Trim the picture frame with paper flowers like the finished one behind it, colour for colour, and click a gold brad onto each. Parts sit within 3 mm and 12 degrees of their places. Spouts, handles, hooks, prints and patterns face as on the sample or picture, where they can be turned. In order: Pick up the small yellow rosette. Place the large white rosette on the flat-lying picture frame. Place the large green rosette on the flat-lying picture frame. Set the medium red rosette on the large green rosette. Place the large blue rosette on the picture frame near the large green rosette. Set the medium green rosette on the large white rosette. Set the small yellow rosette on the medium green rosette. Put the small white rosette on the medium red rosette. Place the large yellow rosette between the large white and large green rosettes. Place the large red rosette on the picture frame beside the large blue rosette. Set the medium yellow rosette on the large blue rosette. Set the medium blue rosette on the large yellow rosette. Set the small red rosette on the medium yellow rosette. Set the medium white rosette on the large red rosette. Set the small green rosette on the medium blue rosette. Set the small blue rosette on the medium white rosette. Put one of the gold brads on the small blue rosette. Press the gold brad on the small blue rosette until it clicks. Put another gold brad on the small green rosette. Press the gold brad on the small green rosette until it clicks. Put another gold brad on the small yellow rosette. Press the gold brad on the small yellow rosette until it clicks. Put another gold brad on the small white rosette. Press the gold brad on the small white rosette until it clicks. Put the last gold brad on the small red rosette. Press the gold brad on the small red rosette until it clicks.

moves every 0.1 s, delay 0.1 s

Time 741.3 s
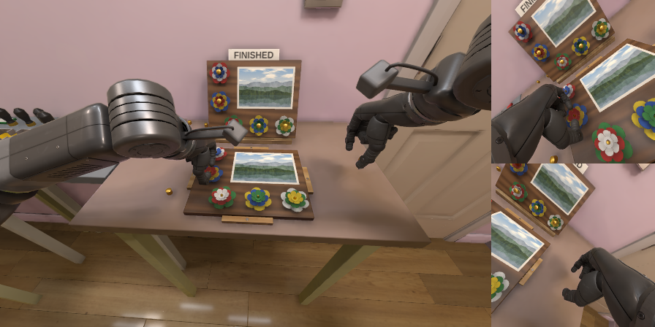C543 R555553319500600500502500600023t515521625i515573626m507544574r490540566l478539559e621529258 L478570323503600501491501400012t517473606i518435607m507457574r490460566l479461560e399544287 E503526

Lt500498500m500500499r500500499l500500499
L500498499i500499500m500500501r500500501l500500501
hold
hold
hold
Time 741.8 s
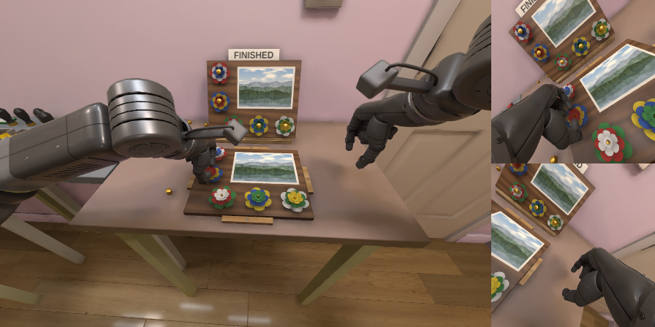C543 R555553319500600500502500600023t515521625i515573626m507544574r490540566l478539559e621528258 L478569323503600501491501400010t517471606i518435608m507457574r490460566l478461560e400544287 E503526

hold
hold
L500499499499499500500
L500498499499498500500
L499498499500494500500
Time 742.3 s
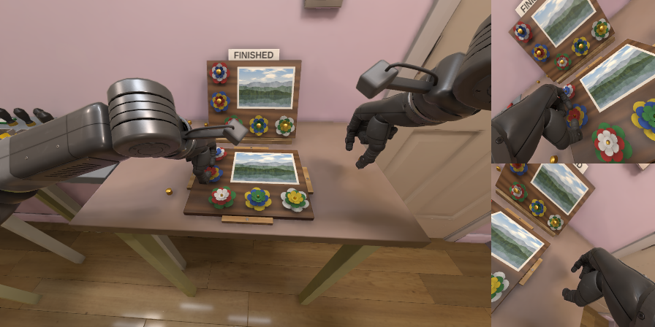C543 R555553319500600500502500600023t515521625i515573626m507544574r490540566l478539559e621529258 L478569323503600500492500400010t517471606i518435608m507457574r490460566l478461560e400544287 E503526

L499499499501491500500
L500499499500489500500
L500499499500490500500e507490503
L499499499500493500500
Lt500502500i500498500e500490499
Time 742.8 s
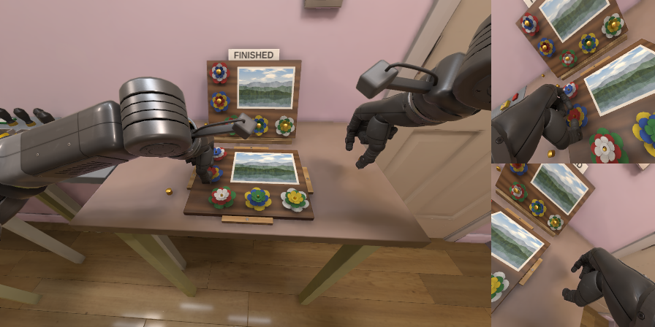C543 R555553319500600500502500600023t515521625i515573626m507544574r490540566l478539559e621528258 L478569323503600500508500400010t517471606i518435608m507457574r490460566l478461560e403541288 E503526

L499500499
hold
hold
L500499499t500501500i500499500
hold
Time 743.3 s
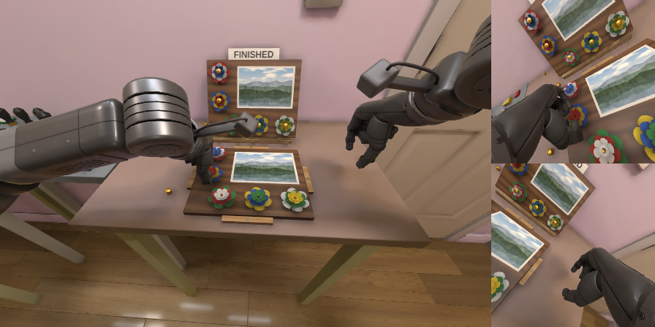C543 R555553319500600500502500600023t515521625i515573626m507544574r490540566l478539559e621528258 L478569323503600500509500400013t517473606i518433608m507457574r490460566l478461560e402539288 E503526

Lt499503500i499497500
Lt499504500i499497500
hold
hold
hold
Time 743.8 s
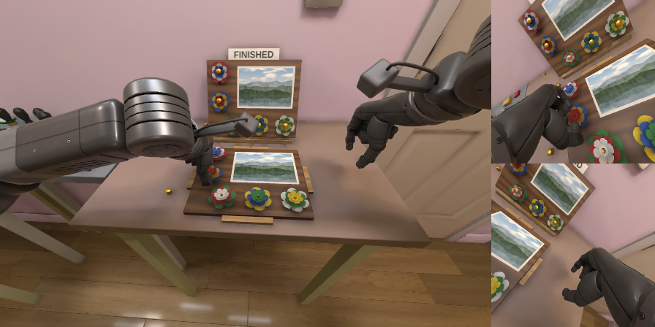C543 R555553319500600500502500600023t515521625i515573626m507544574r490540566l478539559e621528258 L478569323503600500509500400019t516477606i517430608m507457574r490460566l478461560e402539288 E503526

hold
hold
L499496499
L499492499
L500489499
L500489499
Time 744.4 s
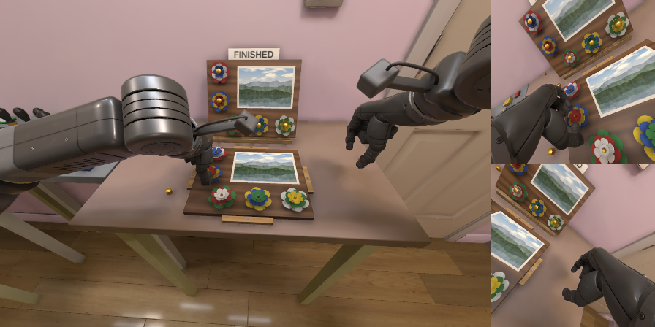C543 R555553319500600500502500600023t515521625i515573626m507544574r490540566l478539559e621528258 L478567323503600500509500400019t516477606i517429608m507457574r490460566l478461560e403538288 E503526

hold
L499497499
hold
hold
L500498499500502500500
L500498499500503500500
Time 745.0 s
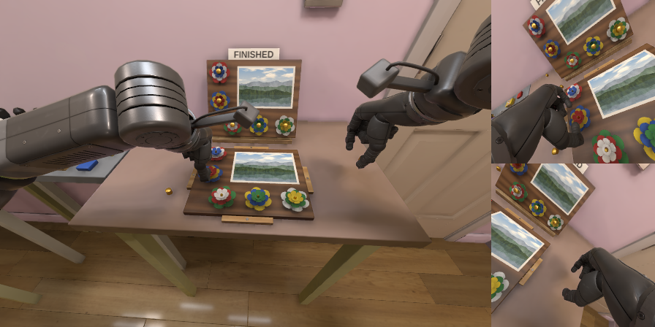C543 R555553319500600500502500600023t515521625i515573626m507544574r490540566l478539559e621528258 L478565323503600500508500400019t516477606i517429608m507457574r490460566l478461560e403537288 E503526

L500497499500506500500
L499497499501510500500
L499495499501514501500
L499495499500516501500
L500495499500518501500e489501493
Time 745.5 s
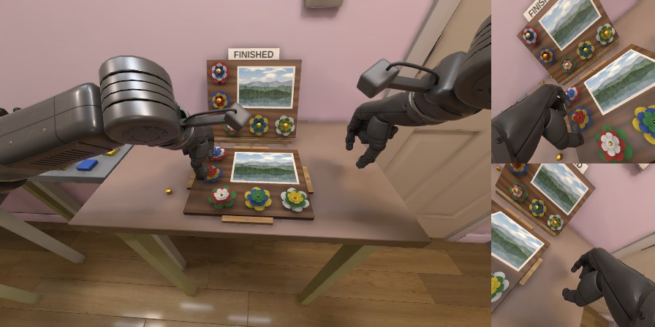C543 R555553319500600500502500600023t515521625i515573626m507544574r490540566l478539559e621528258 L478564323502600500489500401019t516477606i517429608m507457574r490460566l478461560e399538286 E503526

L500495499500519500500
L500493499500520500500
L500494499500520500500
L501495499500519500500
L500495499501518500500
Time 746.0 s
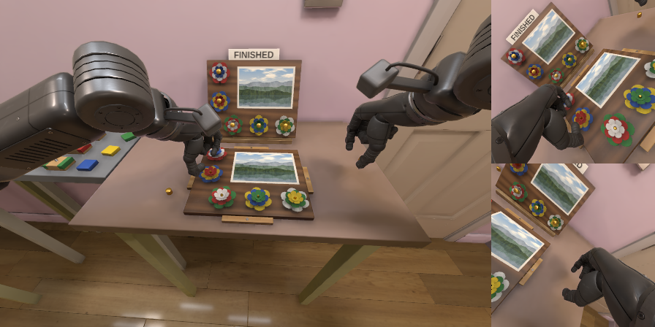C543 R555553319500600500502500600023t515521625i515573626m507544574r490540566l478539559e621528258 L479562323501600500456500410019t516477606i517429608m507457574r490460566l478461560e395540283 E503526

L500495499501516501500
L500496498500512501500
L500497499500508500500
L500498499500505500500
L500498499
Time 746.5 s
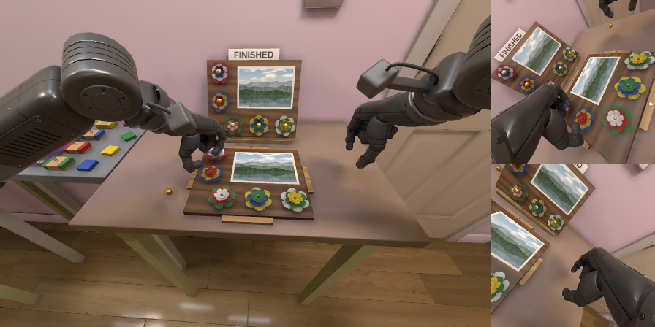C543 R555553319500600500502500600023t515521625i515573626m507544574r490540566l478539559e621528258 L479560323500600500439500421019t516477606i517429608m507457574r490460566l478461560e394542282 E503526

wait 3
Lt501500502i500499502
Lt501505509i498492510
Lt503517516i498479516
Lt499528515i499472513
Lt500528508i501479506
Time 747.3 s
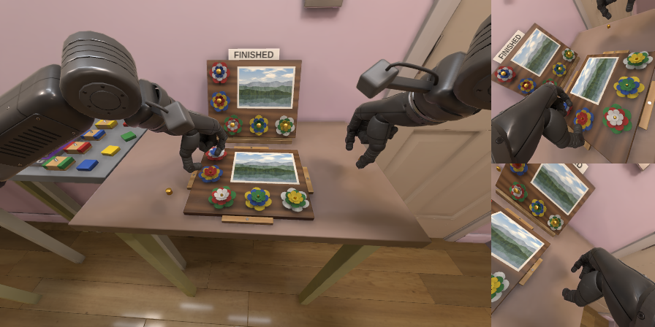C543 R555553319500600500502500600023t515521625i515573626m507544574r490540566l478539559e621528258 L479560323500600500438500421039t519488619i514413622m507457574r490460566l478461560e394541282 E503526

Lt498518501
Lt498508499i500495499
hold
hold
hold
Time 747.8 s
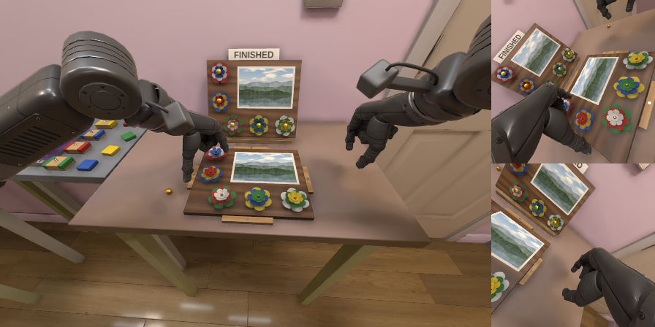C543 R555553319500600500502500600023t515521625i515573626m507544574r490540566l478539559e621528258 L479560323500600500438500421071t515512623i515395624m507457574r490460566l478461560e394541282 E503526

hold
Lt500490501i500505501
L499500499t500484501i500511501
L499501499t500485501i500511501
L500501499t499488500i500512500
L500501499t499487500i500513500
Lt500486500i500513500
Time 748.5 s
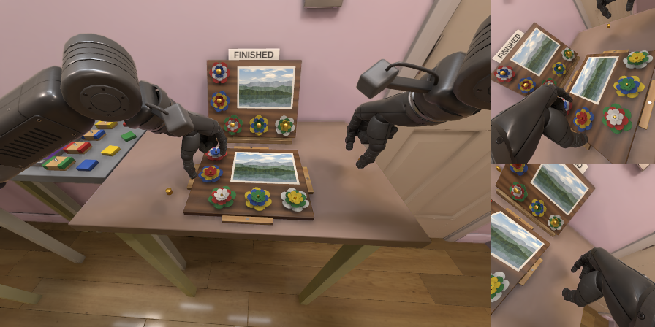C543 R555553319500600500502500600023t515521625i515573626m507544574r490540566l478539559e621528258 L479561323500600500438500421045t515493624i515410625m507457574r490460566l478461560e394542282 E503526

L499501499t500488500i500513500
Lt500495500
L500501499t500500499i500503500m500500499r500500499l500500499
L500501499t500502500i500501500m499500500r499500500
L500501499t500497500i500504500
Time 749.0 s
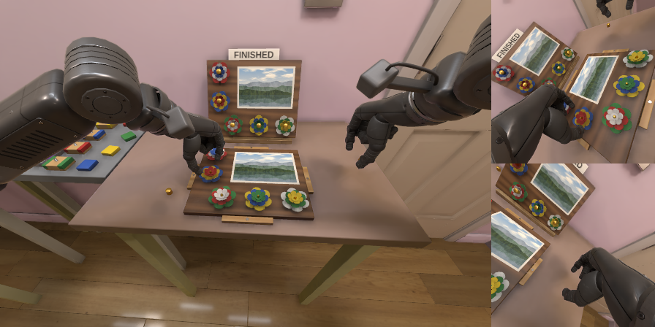C543 R555553319500600500502500600023t515521625i515573626m507544574r490540566l478539559e621528258 L479562323500600500438500421026t515482624i515425625m507457574r490460566l478461560e393542282 E503526

L500501499l501500500
Lt500499500i500501500
L499501499t500498500i500503500m501500499r501500499l501500499
L499501499i500501500m501500500r501500500l500500501
Lt500497500i500503500l500500499
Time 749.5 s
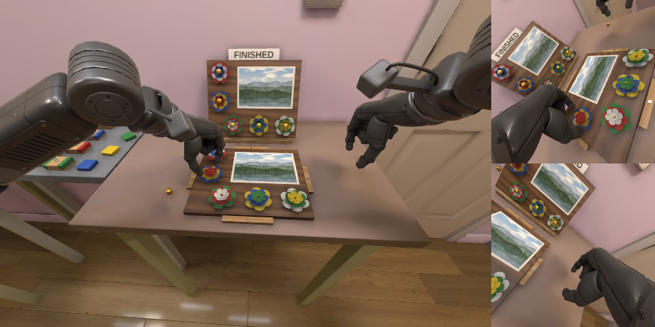C543 R555553319500600500502500600023t515521625i515573626m507544574r490540566l478539559e621528258 L479563323500600500438500421021t515479624i515428625m506457574r490460566l479461559e393543282 E503526

L500500499t500497500i500502500m500500499r500500499
L500501499t500499500i499500500m500500501r499500500l500500501
L500501499t500501500i500499500l500500501
L500501499t500501500i500499500r500500501
hold
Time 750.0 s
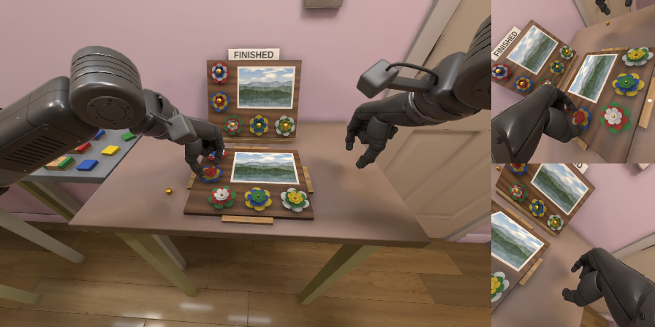C543 R555553319500600500502500600023t515521625i515573626m507544574r490540566l478539559e621528258 L479564323500600500438500421019t515477624i515429625m507457574r490460566l478461560e393543282 E503526

L499501499
hold
L500501499
L500501499
L500502499
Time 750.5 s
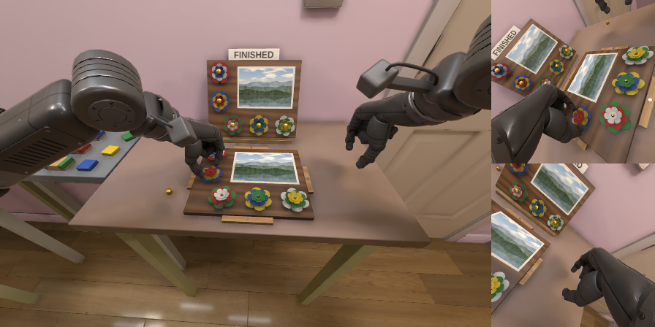C543 R555553319500600500502500600023t515521625i515573626m507544574r490540566l478539559e621528258 L479565323500600500438500421019t515477624i515429625m507457575r490460566l478461560e393544282 E503526

L500502499
L500502499
L500502499
hold
L500500499500497500500
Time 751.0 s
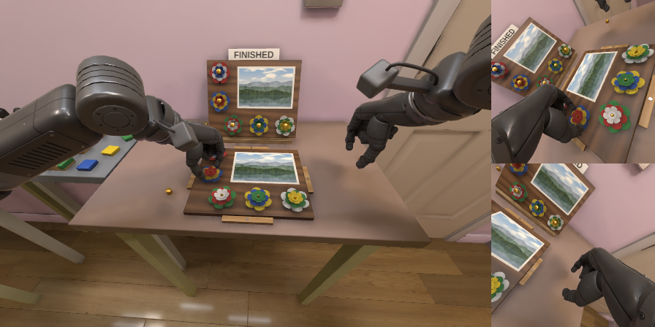C543 R555553319500600500502500600023t515521625i515573626m507544574r490540566l478539559e621528258 L479566323500600500438500421019t515477624i515429625m507457575r490460566l478461560e393545282 E503526

L499499499500492499500
L500499499500488500500e503494502
L500499499500485500500
L500498499500486500500
L499499499500489500500
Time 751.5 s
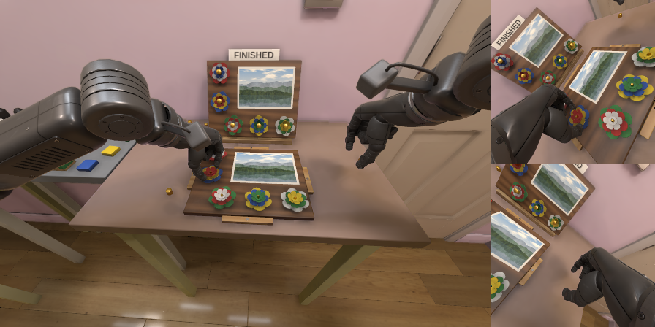C543 R555553319500600500502500600023t515521625i515573626m507544574r490540566l478539559e621528258 L479566323500600500454500411019t515477624i515429625m507457575r490460566l478461560e394543283 E503526

hold
L500499499501498500500
hold
L500499499500500500500
hold
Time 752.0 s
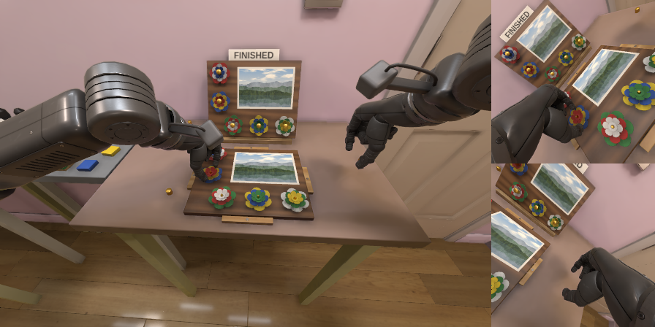C543 R555553319500600500502500600023t515521625i515573626m507544574r490540566l478539559e621529258 L479566323500600501460501408019t515477624i515429625m507457575r490460566l478461560e395542283 E503526

hold
hold
L499498499500502500500
L499498499500503500500
L499498499500501500500
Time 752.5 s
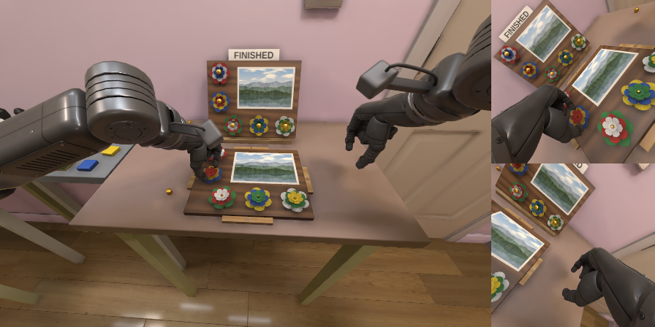C543 R555553319500600500502500600023t515521625i515573626m507544574r490540566l478539559e621529258 L479566323500600500459500409019t515477624i515429625m507457575r490460566l478461560e395542283 E503526

L500498499500497500500
L500498499500492500500
L500499499500488500500
L500499499500485500500
L500499499500485500500
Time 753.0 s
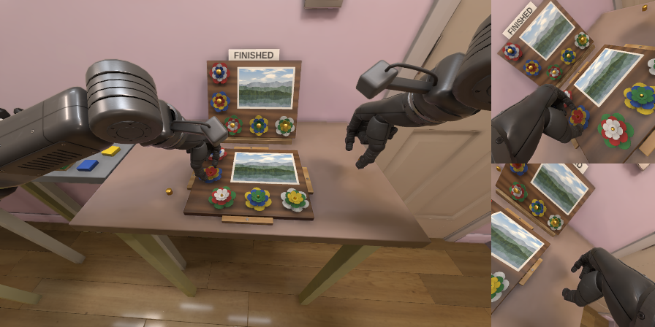C543 R555553319500600500502500600023t515521625i515573626m507544574r490540566l478539559e621529258 L479566323500600500470500405019t515477624i515429625m507457575r490460566l478461560e397541285 E503526

L500499499500488500500
L499499499500492501500
L499499499500496501500
hold
hold
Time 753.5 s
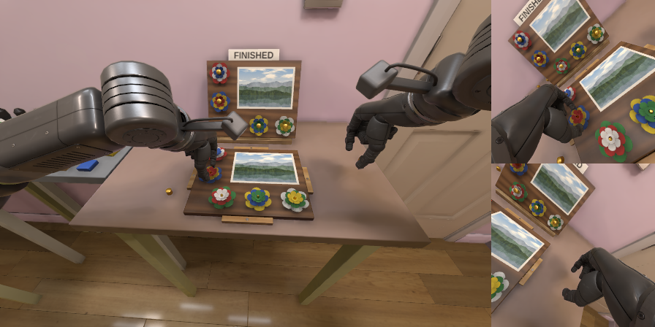C543 R555553319500600500502500600023t515521625i515573626m507544574r490540566l478539559e621529258 L478566323500600500486500401019t515477624i515429625m507457575r490460566l478461560e400540286 E503526

hold
hold
L500498499t500503500i500497500
L500497499t500505500i500495500
L500497499501501499500t500505500
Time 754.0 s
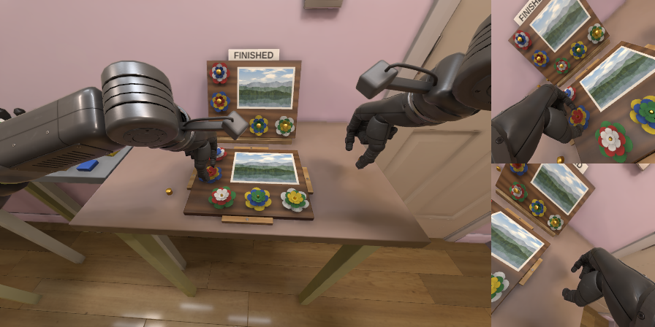C543 R555553319500600500502500600023t515521625i515573626m507544574r490540566l478539559e621529258 L479566323500600500485500401023t515480624i515426625m507457575r490460566l478461560e400540286 E503526

L499498498502502499500
L498498497503503499500
L499498497504505499500
L499499497505507499500e489501493
L498500497506509499500
